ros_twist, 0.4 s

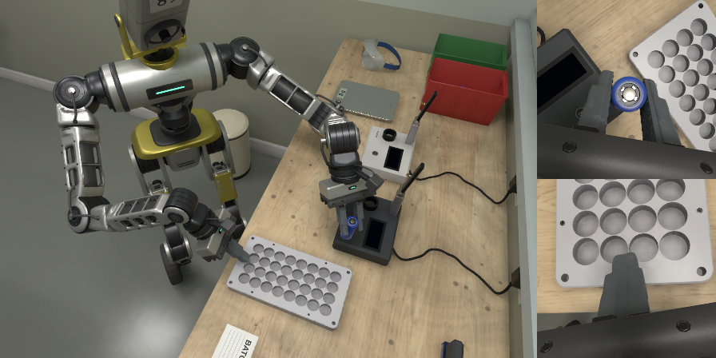R 515 36 38, 37 49 -79, 80 -60 1, 0. L 592 271 135, 49 -2 -87, -6 -100 -1, 26. Camera 934 -75 835, -59 25 -76, 39 92 0

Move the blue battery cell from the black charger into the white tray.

right_twist: {linear: {x: 0.000, y: 0.000, z: 0.000}, angular: {x: 0.00, y: 0.00, z: 0.00}}
right_gripper: {position: 0.000}
left_twist: {linear: {x: 0.113, y: -0.177, z: -0.065}, angular: {x: 0.01, y: 0.18, z: -0.33}}
left_gripper: {position: 0.018}
